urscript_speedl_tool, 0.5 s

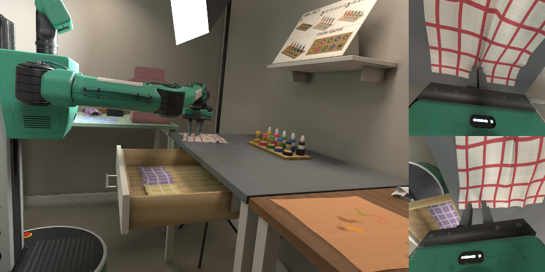R -38 204 1248, -1 100 0, 95 1 30, 22. L -8 227 1448, 0 100 1, -95 0 -32, 2. Base. Camera 1040, 1 17 99, 100 -8 0

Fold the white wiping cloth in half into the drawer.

speedl(in_tool([-0.003, 0.071, 0.000, 0.01, 0.00, 0.07]), a=5) # right
rq_move(178) # right
speedl(in_tool([0.000, 0.000, 0.000, 0.00, 0.00, 0.00]), a=5) # left
rq_move(250) # left
set_base([0.000, 0.000, 0.000])
